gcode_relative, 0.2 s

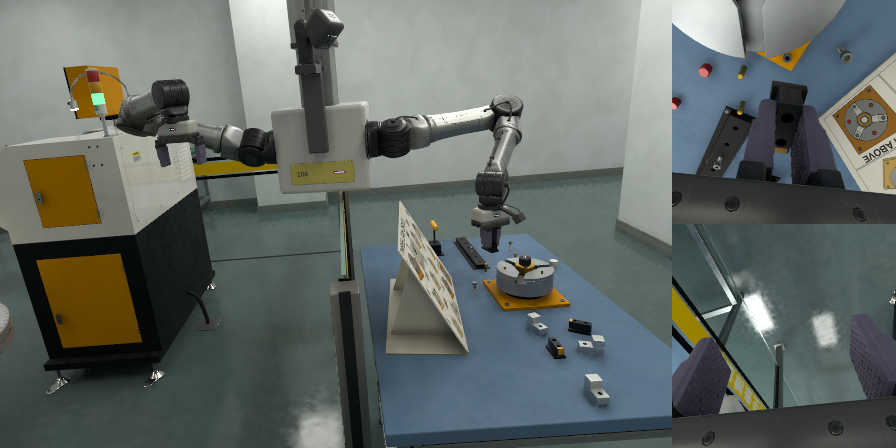R 364 -324 463, 0 0 -100, 0 -100 0, 94. L 201 506 142, 0 0 -100, 45 -89 0, 16. Base. Camera 1501 273 628, -94 -16 -30, -14 99 -9

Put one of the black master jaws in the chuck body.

T2 G91 G1 X-19.3 Y6.6 Z-13.8 A-0.1 B-0.1 C7.9 S0.3
